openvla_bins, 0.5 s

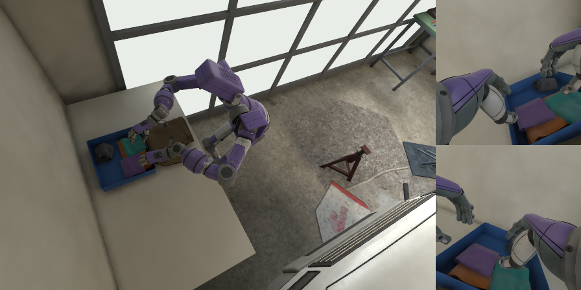R -461 -21 1422, -36 76 55, -76 11 -64, 45, tips 15 17 124, 21 77 126, 4 77 125, -13 78 122. L -402 81 1380, -59 30 75, 76 -12 64, 46, tips 14 -16 124, 21 -77 125, 4 -77 125, -12 -78 122. Base. Camera 1469, 15 -46 -87

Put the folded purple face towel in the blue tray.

135 102 123 130 124 133 148 128 123 129 128 133 128 128 132 128 128 132 128 144 123 114 121 125 127 149 128 133 128 127 124 128 128 123 128 128 123 128 128 128 128
